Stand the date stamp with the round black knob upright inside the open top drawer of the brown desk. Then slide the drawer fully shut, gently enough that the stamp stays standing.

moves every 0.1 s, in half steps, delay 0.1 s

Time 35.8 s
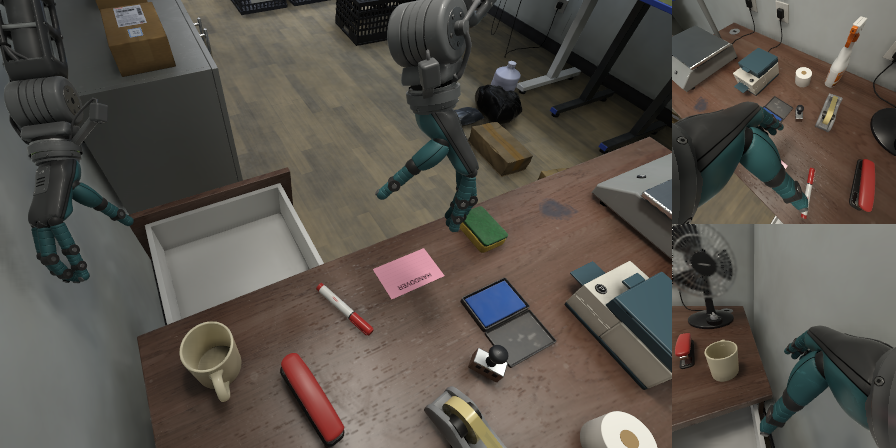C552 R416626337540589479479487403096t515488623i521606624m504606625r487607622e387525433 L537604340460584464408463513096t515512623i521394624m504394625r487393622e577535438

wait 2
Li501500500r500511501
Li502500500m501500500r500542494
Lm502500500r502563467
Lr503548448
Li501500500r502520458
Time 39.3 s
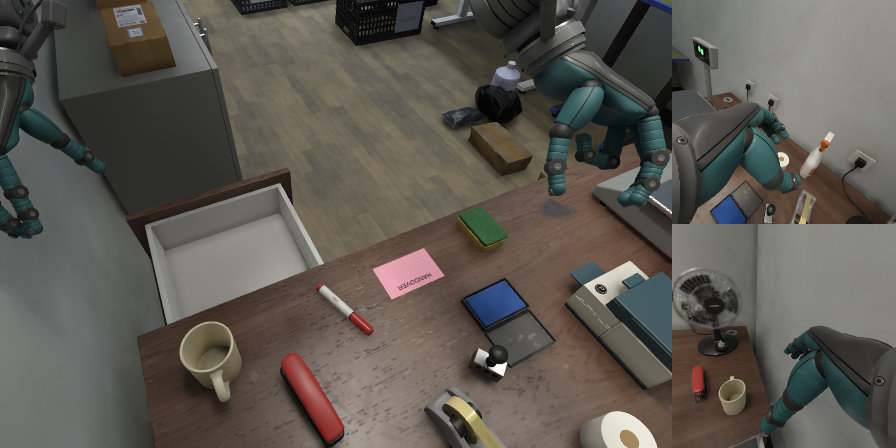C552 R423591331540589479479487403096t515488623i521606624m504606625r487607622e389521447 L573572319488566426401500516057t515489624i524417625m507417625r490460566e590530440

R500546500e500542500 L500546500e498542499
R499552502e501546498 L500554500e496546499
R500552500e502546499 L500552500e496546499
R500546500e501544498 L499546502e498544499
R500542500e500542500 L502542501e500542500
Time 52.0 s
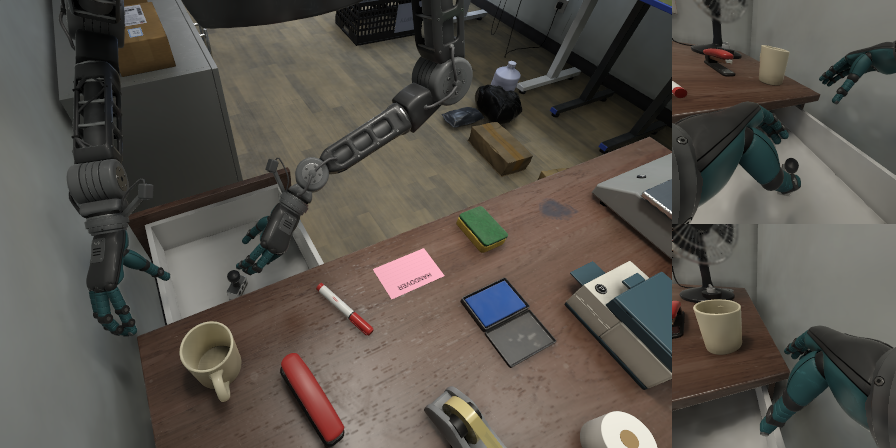C552 R423660331540589480479487403096t515488623i521606624m504606625r487607622e389589447 L460674373431571487492509599058t515490624i524417626m507417625r490459566e567613447

L484456599479504479500e507498569
L484470606477504479500e499498568
L484486608476502481500e493496569
L483496610478502481500e488496565
L483498612479504479500e485496558
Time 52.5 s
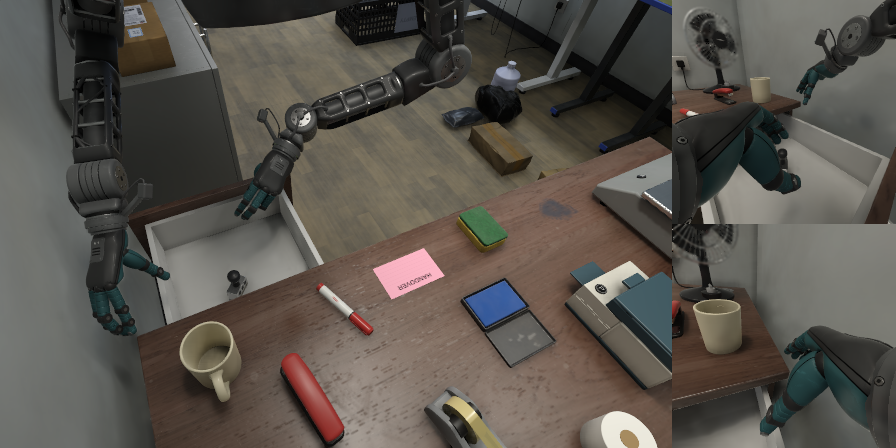C552 R423660331540589480479487403096t515488623i521606624m504606625r487607622e389589447 L457666400444579474498530595058t515490624i524416626m507417625r490459566e567612465

L483500612479504479500e485494552
R500500500 L483500612478502481500e480494546
L483504610479502479500
L484510608479504479500
L486526594479504479500
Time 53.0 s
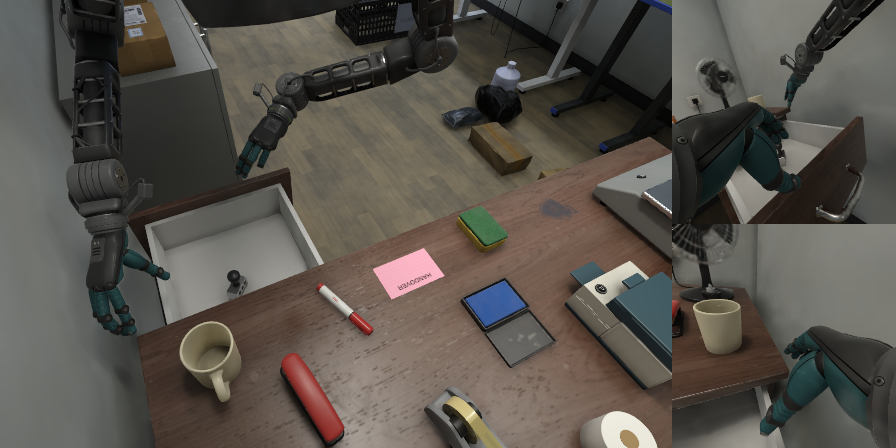C552 R423660331540589480479487403096t515488623i521606624m504606625r487607622e389589447 L454667429459581459509548587058t515490624i524416626m507417625r490459566e561611478

L488550569477504477500
L492574543477504477500
L495596517477502479500
L499604504479502479500
L499600498483504480500
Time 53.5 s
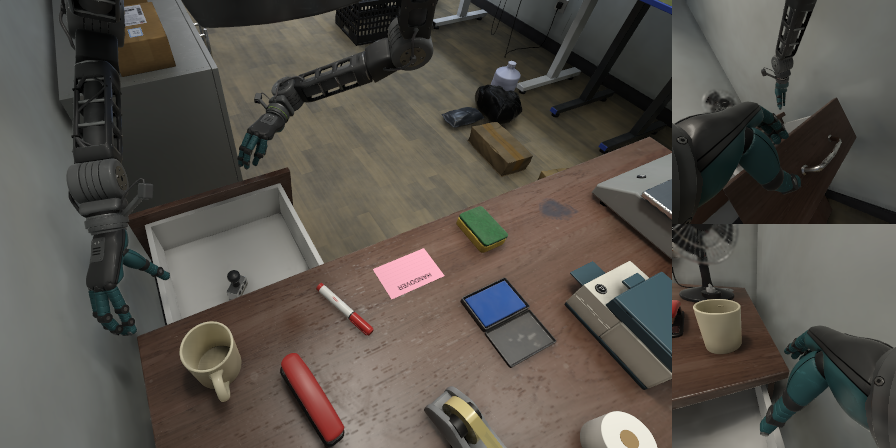C552 R423660331540589479479487403096t515488623i521606624m504606625r487607622e389589447 L453684442473577443522563575058t515490624i524417626m507417625r490459566e544614477

L501582498488504484500
L501556496491502489500
L502532499496500493500
hold
hold
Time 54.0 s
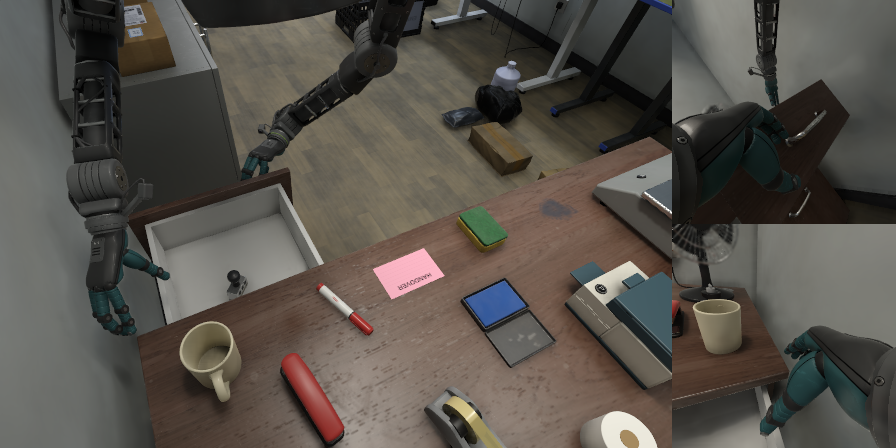C552 R423660331540589479479487403096t515488623i521606624m504606625r487607622e389589447 L453700441479574436530567568058t515490624i524417626m507417625r490459566e529614474

hold
hold
L504500493
L510500486
L519502478
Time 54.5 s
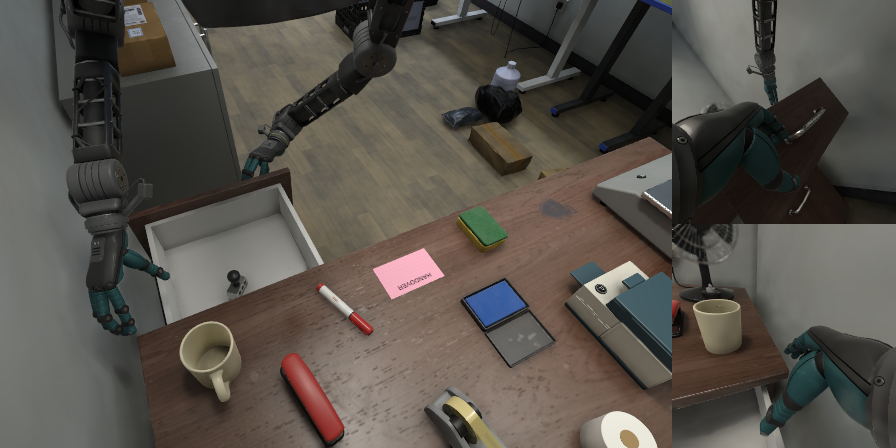C552 R423660331540589480479487403096t515488623i521606624m504606625r487607622e389589447 L453700441480574436530567568058t515490624i524417626m507417625r490459566e531615473

L522502473
L519500470
L515500471498498501500m499499500
L519502464
L523504455498494499500m498495501
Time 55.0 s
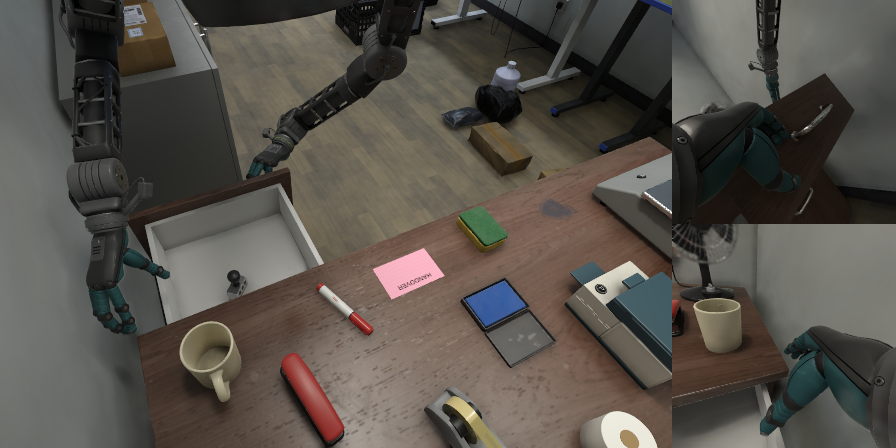C552 R422660332540589480479488403096t515488623i521606624m504606625r487607622e389589447 L457700437479574436530568567056t515490624i524417626m509421624r490459566e536616471

L529504442m496493501
L534504433499492502500m495492501
L539504422498490501500m495491501
L544504413498488501500m494490501
L548504404498488501500m495489502
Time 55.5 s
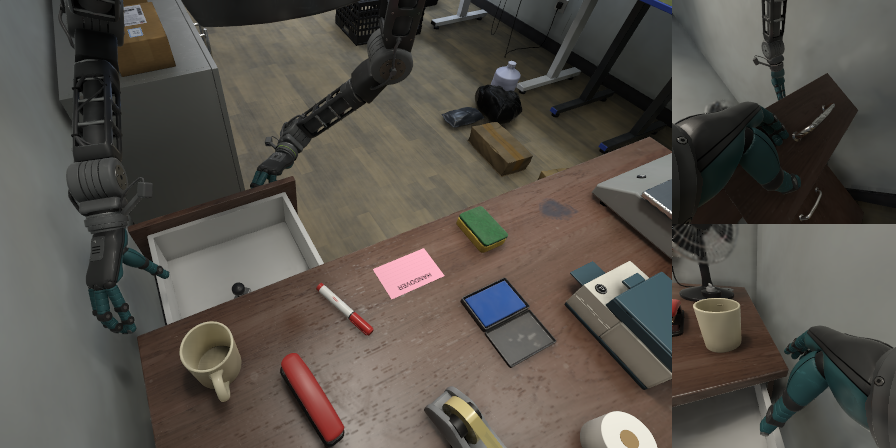C552 R422660332540589480479487403096t515488623i521606624m504606625r487607622e389589447 L462700425481572433528569567056t515490624i524417626m509421624r490459566e540617467

L551504400498488501500m495489502
L553504401496488501500m494488502
L551504402496488501500m494488501
L551504402496488501500m493488501
L553502403495488503500m494487501
